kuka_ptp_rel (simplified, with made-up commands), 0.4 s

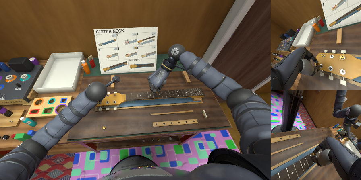R joints 48 41 -49 91 96 -95 -80, 465 -181 974, 0 0 -100, -51 86 0, 1, tips 15 35 124, 16 57 125, 7 46 63, -10 43 55, -22 42 51. L joints 31 23 -51 116 2 -113 81, 480 137 949, -1 0 -100, -82 -57 1, 1, tips 15 -35 124, 16 -58 126, 6 -45 63, -10 -42 56, -22 -42 51. Torso joints 790. Base. Head -9 54. Camera 123 -11 1493, 58 -9 -81, -16 -99 0

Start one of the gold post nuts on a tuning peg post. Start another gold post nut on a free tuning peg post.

R: PTP_REL {A1 0.32, A2 -1.92, A3 -1.00, A4 1.20, A5 -0.26, A6 -0.97, A7 -0.47}
R: GRIP(0.0)
L: PTP_REL {A1 0.03, A2 -0.02, A3 -0.11, A4 -0.50, A5 -0.32, A6 -0.03, A7 0.17}
L: GRIP(0.0)
